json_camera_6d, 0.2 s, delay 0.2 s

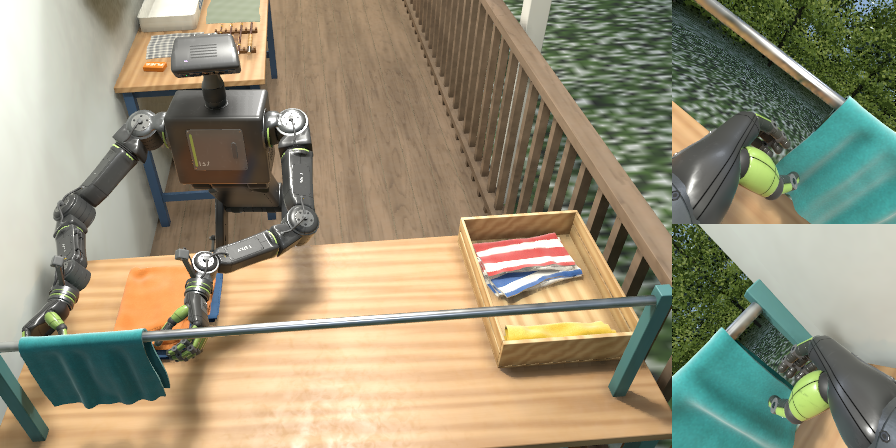R -626 284 1331, 54 65 -53, -84 37 -41, 34, tips 15 22 124, 21 71 125, 4 71 125, -12 72 121, -28 74 109. L -375 271 1344, -64 69 -34, -72 -38 58, 35, tips 15 -22 124, 21 -71 125, 4 -72 126, -13 -71 121, -28 -74 109. Base. Camera 2119, -3 -75 -66
{"right": {"position": [-0.626, 0.284, 1.331], "rotation": [0.071, -0.666, -0.743, -0.836, 0.366, -0.408], "gripper": 0.034, "thumb": [0.015, 0.022, 0.124], "index": [0.021, 0.071, 0.125], "middle": [0.004, 0.071, 0.125], "ring": [-0.012, 0.072, 0.121], "little": [-0.028, 0.074, 0.109]}, "left": {"position": [-0.375, 0.271, 1.344], "rotation": [-0.272, -0.619, -0.737, -0.721, -0.376, 0.582], "gripper": 0.035, "thumb": [0.015, -0.022, 0.124], "index": [0.021, -0.071, 0.125], "middle": [0.004, -0.072, 0.126], "ring": [-0.013, -0.071, 0.121], "little": [-0.028, -0.074, 0.109]}, "base": [0.000, 0.000, 0.000]}

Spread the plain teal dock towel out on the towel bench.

{"right": {"position": [-0.623, 0.298, 1.316], "rotation": [0.071, -0.665, -0.743, -0.837, 0.366, -0.407], "gripper": 0.034, "thumb": [0.014, 0.022, 0.125], "index": [0.021, 0.071, 0.125], "middle": [0.004, 0.071, 0.125], "ring": [-0.012, 0.071, 0.121], "little": [-0.028, 0.073, 0.109]}, "left": {"position": [-0.376, 0.285, 1.328], "rotation": [-0.273, -0.619, -0.737, -0.721, -0.375, 0.583], "gripper": 0.035, "thumb": [0.015, -0.022, 0.124], "index": [0.021, -0.071, 0.125], "middle": [0.004, -0.072, 0.126], "ring": [-0.012, -0.072, 0.121], "little": [-0.027, -0.074, 0.109]}, "base": [0.000, 0.000, 0.000]}
